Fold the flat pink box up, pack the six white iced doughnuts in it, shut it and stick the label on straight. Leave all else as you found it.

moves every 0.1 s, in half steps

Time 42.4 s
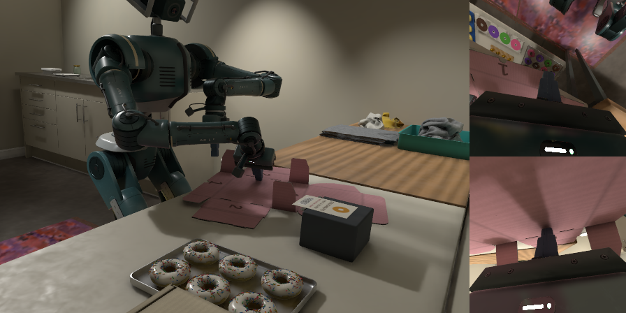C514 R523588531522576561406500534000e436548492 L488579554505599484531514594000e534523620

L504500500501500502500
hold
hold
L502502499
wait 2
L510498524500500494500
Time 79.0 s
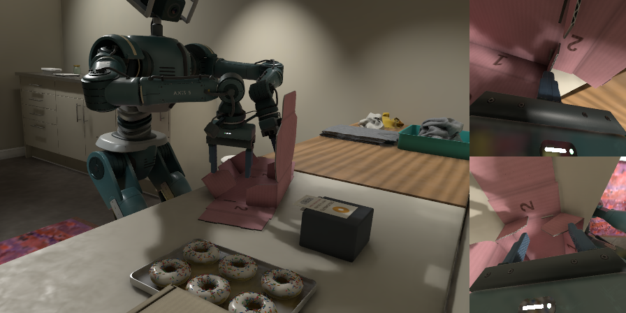C514 R501571482504598517404499529078e423523478 L540575536533592479530511595000e536512620

R530506489
R530510489
R530512489
R530514489499500498492
R524518490
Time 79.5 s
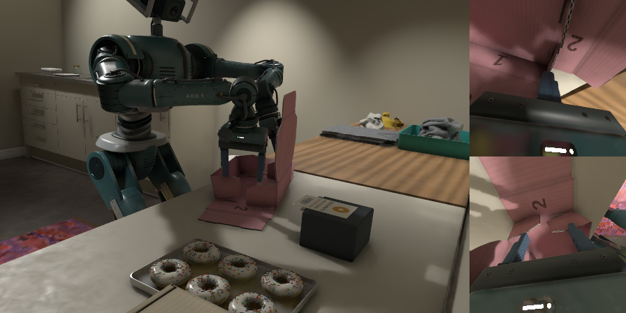C514 R509573480504598518404499529074e431523480 L540575536533592479530511595000e536512620

R516520491499500498478
R510522492
R506520493
R500516496 L502498504
L500476506
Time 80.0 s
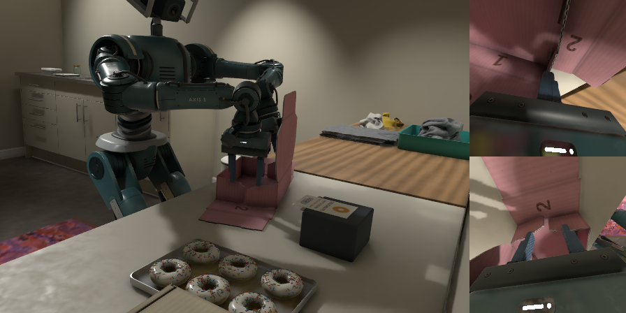C514 R510575479505598518404500529056e433524481 L540575536533592479530511595000e536512620

L505458528496498500500
L514454559487498499500
L526472589485500500500e534482612
R500514500 L532494603487500501500e527490627
L533512605494500500500
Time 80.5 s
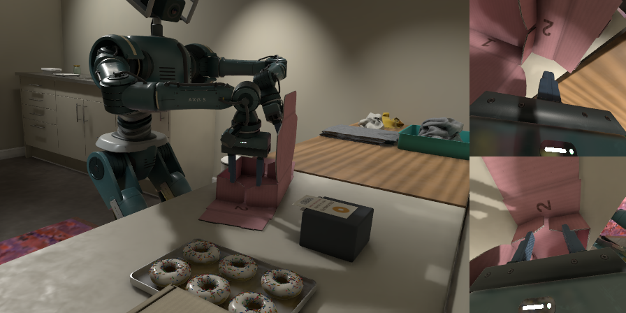C514 R510575479506598517404500529056e433525481 L544567556533589470529520594000e542507641

L534524603497500499500
L531524589
L525522570
L516514543
L508506518
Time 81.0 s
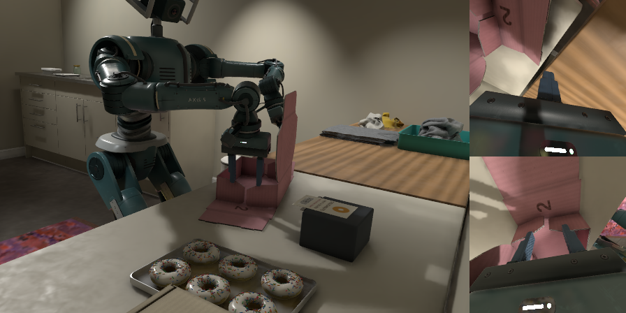C514 R510575479506598517404500529056e433525481 L550572574534589469529521593000e541511664

hold
hold
hold
L501506497
R500516500 L499532492493500503500e499512503
L496560486485500506500e497532503
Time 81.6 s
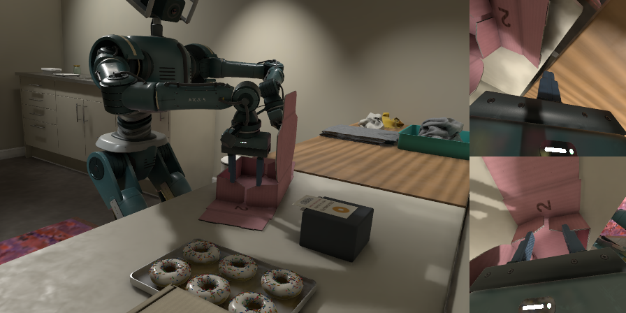C514 R510575479506598517404500529056e433525481 L549576574532588467529524593000e541512664

R500518500 L496574484483498507500e497542508
R500520500 L492570482483498507500e496544506
L492540471488500503500e499528487
L491508463494500500510
L490482465496500502508
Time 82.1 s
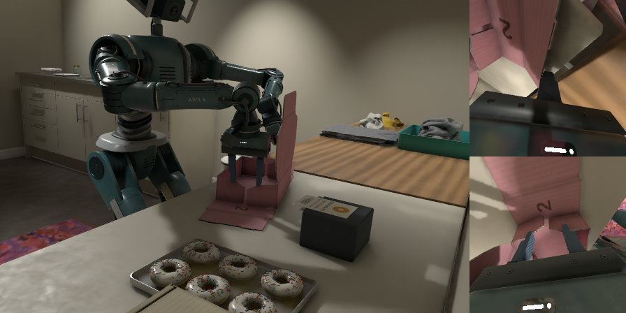C514 R510575479506598517404501529055e433524481 L548586568530586458527535590000e541520662

L491470473494500502513
L492464475493502503500
L493464473491502504515
L493472468487500505500
L493480468483500505517
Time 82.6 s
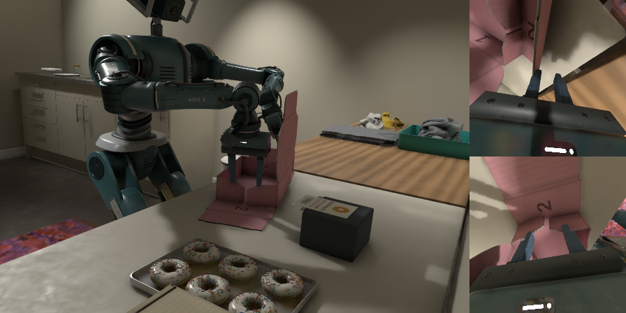C514 R510575478506598517404501529056e433524481 L545578561528583451526542587026e541518660

L493484468481500506500
L493486468479500507510
L491484463480498504500e500508494
L489482459481498501500
L485482454485496500500
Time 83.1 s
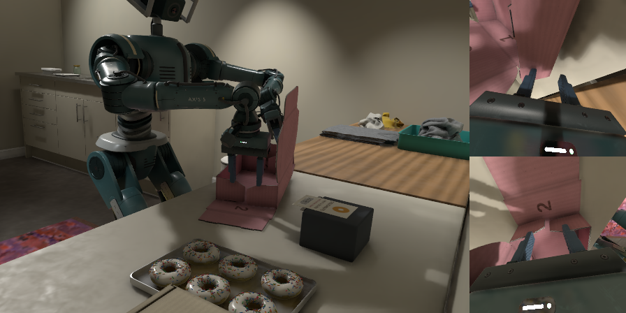C514 R510575478506598517404501529056e433524481 L543572551526573436524559577044e541521660

L485490454487496499500
L484496452490494496500
L486500452493494494500
L487502453500494494500
L489504459505496491500e497502447
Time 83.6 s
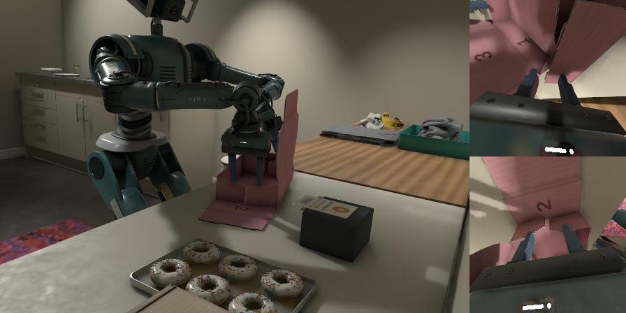C514 R510575479506598517404501529056e433524481 L539571540533568434522562575045e541526649

L493504473e498492460
L497504488e499494483
Le499500498
hold
hold
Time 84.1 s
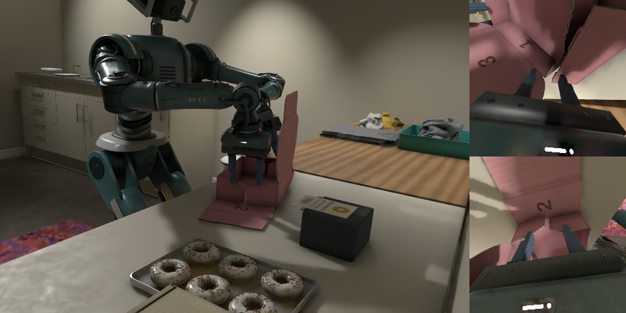C514 R510575479506598517404501528056e433524481 L538571538534568435524560576044e540525644

R498518501499500503505 L510496520504500500500
R498516501499500503510 L520490542508500499500
R499516503 L527492558512504502500
R500518504502500504506 L528502566513506505500
R500516504 L527512575514506507500e501474571
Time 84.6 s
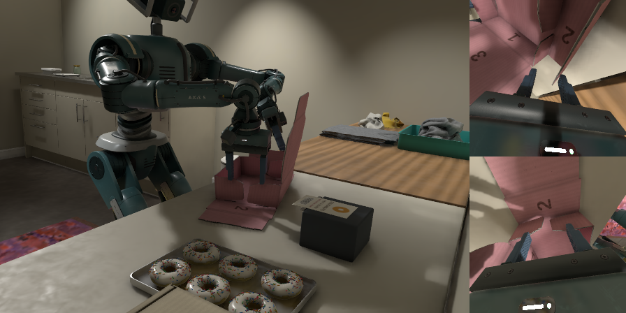C514 R510574479506598517404501529070e433524481 L543570551531574440525554580044e541521655

R500518504 L529522579514506507496e497476571
L527526571513506505500
L522526558512504502487
L513528536511502500500
L506534515511500500482
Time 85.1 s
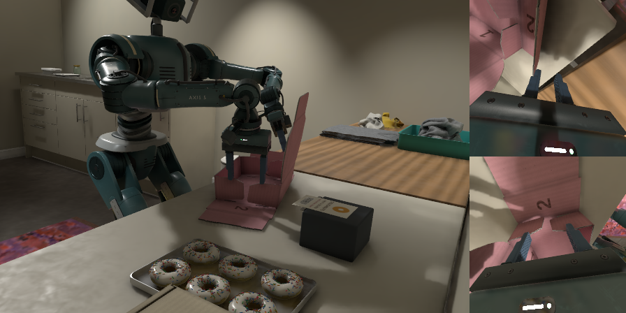C514 R511574479506598517404501529070e433524481 L548576566527580447526547584023e540518668

L503538497510500498500
L499538487508500499500
L497526488
L500510494502500499500
hold
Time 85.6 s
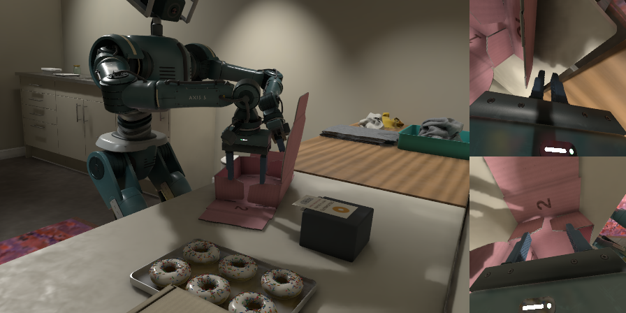C514 R511574479506598517404501529070e433524481 L547582565528583451527542587014e540521664

L502500499500500500486
hold
hold
L501502497
hold
hold
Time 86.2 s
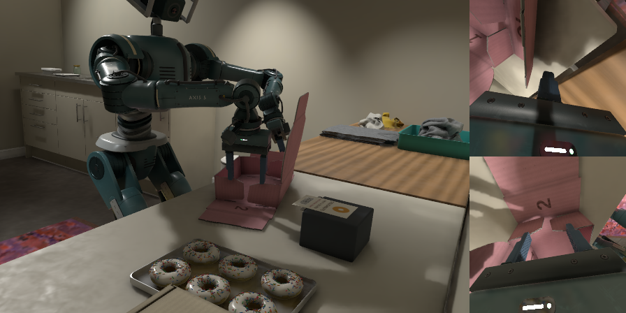C514 R511574479506598517404501529070e433524481 L547582565528582451527543586000e540521664

hold
hold
hold
L501504497
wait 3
L495500483
L491500467
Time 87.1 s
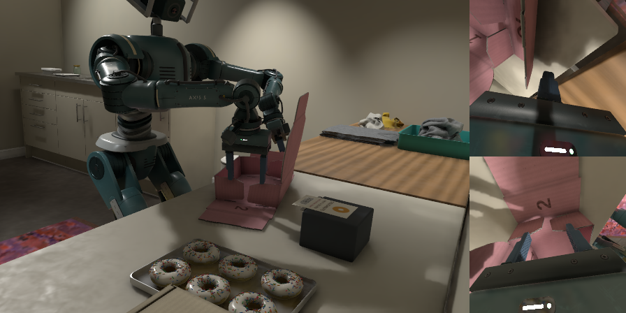C514 R511574479506598517404501529070e433524481 L547582564528583451527543586000e541521663

L489500459e505496455
L489500459e503500462
L490492461491498504500e501504476
L489484463482498508510
L493478468475500508500
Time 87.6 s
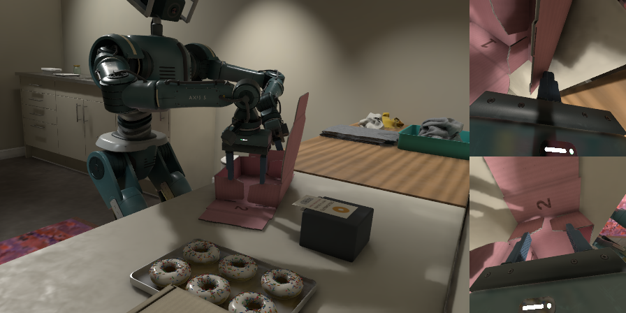C514 R511574479506598517404501529070e433524481 L544581554527581448525546585000e541522655

L494478470471500508523
L493478468471498503500
L489482463474496500512
L487486460480494498500
L487490460486492497505
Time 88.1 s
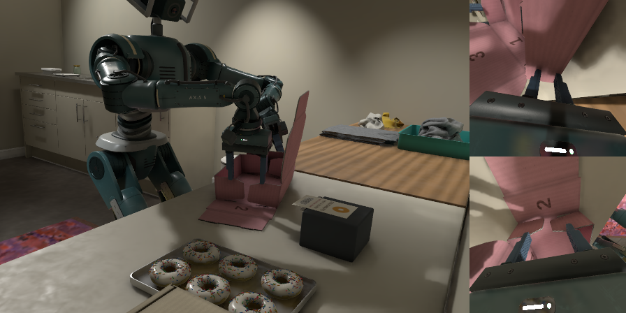C514 R511574479506598517404501529070e433524481 L542575545527566430522567571027e540528657

L487492460495492493500
L489496463501492491500
L494498476e499498468
L497502488
hold
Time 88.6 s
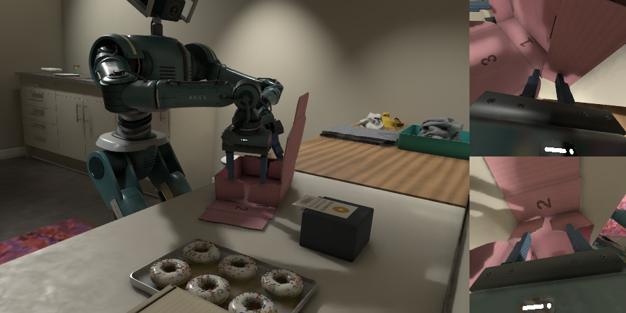C514 R511574479506598517404501529070e433524481 L540573539534563430521567571032e539530649

hold
L501510502506502500500
L502516506513504499485
L503518507515504500500
L502518506519504499478
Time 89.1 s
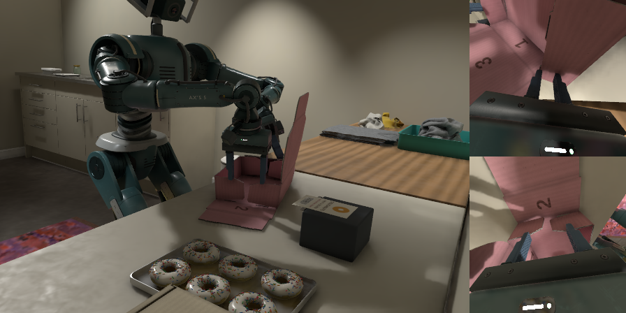C514 R511574479506598517404501529070e433524481 L540575540533568434523562575019e540528648

L501514502526502495500
L498512496534502492490
L498508496538502493500
L499508498538502493509
L502510504533502495500
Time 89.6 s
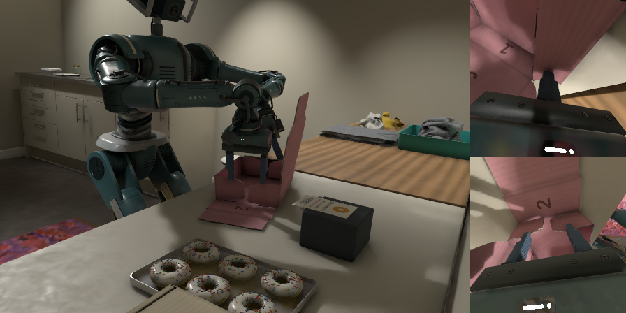C514 R511574479506598517404501529070e433524481 L540576541537580453526540588000e540521637

L504510509524502496520e497478471
L505510511514502498500
L505512513504502500519
L504516516493500503500
L505518513483500507522
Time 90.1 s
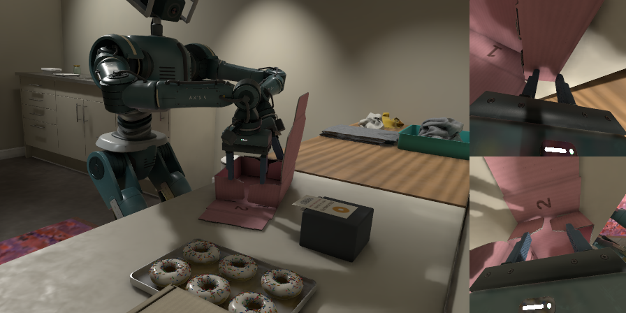C514 R511574479506598517404501529070e433524481 L541577544538584462528529592035e540519636

L504518509476502510500
L503518503470502511511
L501518497466500512500
L501516497464500513500e495536554
L500514496464500513500
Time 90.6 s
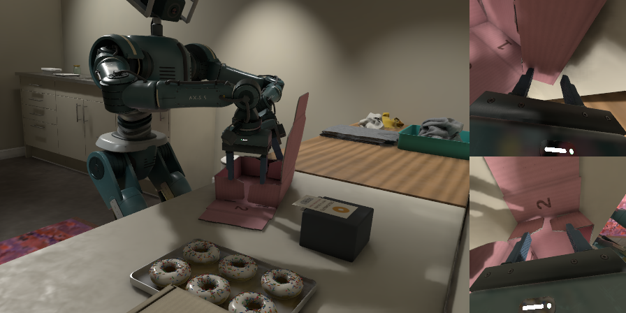C514 R511574479506598517404501529070e433524481 L542579545532574441525553581054e540528651

L500512496466500512500
L500510496480500508500
hold
L501504497500502500500
L502504499500500500497
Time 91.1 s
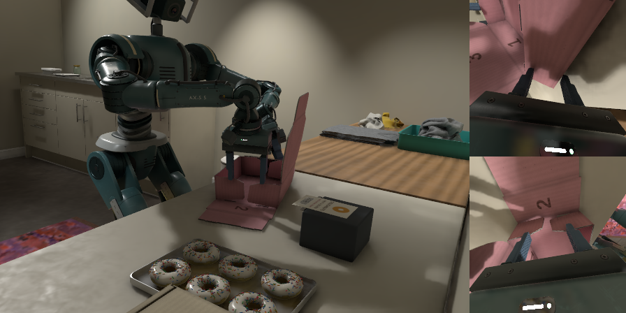C514 R511574479506598517404501529070e433524481 L541581545527563427521570568054e538533657

hold
hold
hold
hold
hold
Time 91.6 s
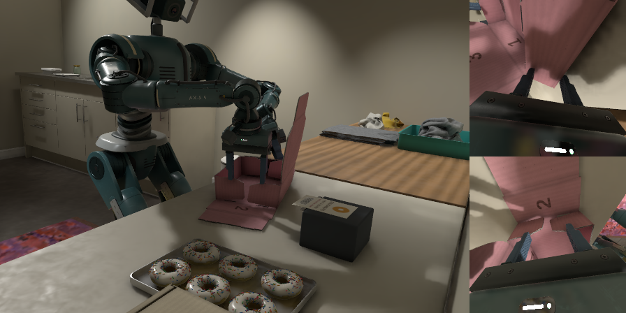C514 R511574479506598517404501529070e433524481 L541581545527563427521570568051e538534658

L502492490498500501500
L501478482494500500497
L498472475497498499500
L494476474503498497497
L492480471510496494500
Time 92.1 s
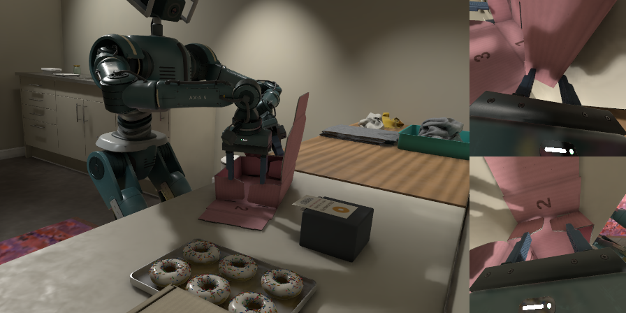C514 R511574479506598517404501529070e433524481 L541576541529562427521570568047e539533654

R498518501499500503497 L492486471514496492500e506476448
L491490469518498490500
R498520501501500502496 L489494470521498489496
L489500468525498487500
R497520499501500502496 L489502470523498488500
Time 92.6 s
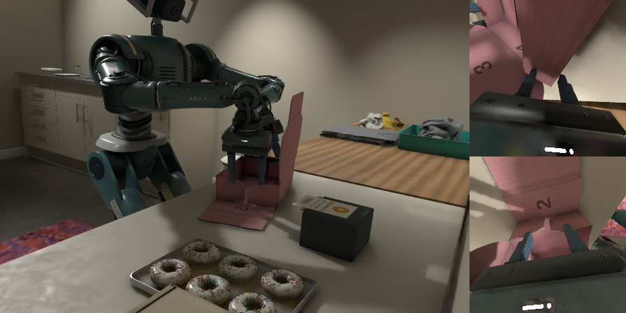C514 R511575479506598517404501529062e433524481 L539574535536570438524557578043e539527639

R497522499 L493504479517498493500
R497520499
hold
hold
L498508494512502497497
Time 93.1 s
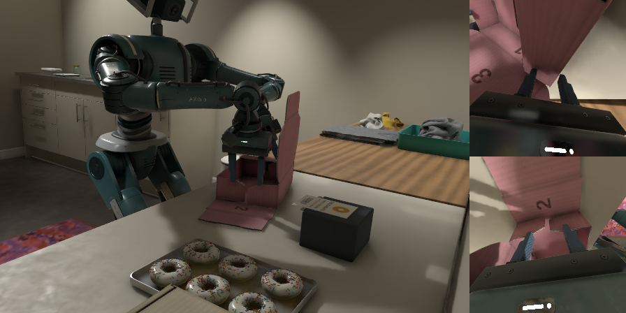C514 R511575479506598517404501529058e433524481 L538574532540574445525549584043e538525633

L497514493525502492494
L497520493530500489500
L498524494530500489500
L499528498531500491500
L502532499529500492500e481492456
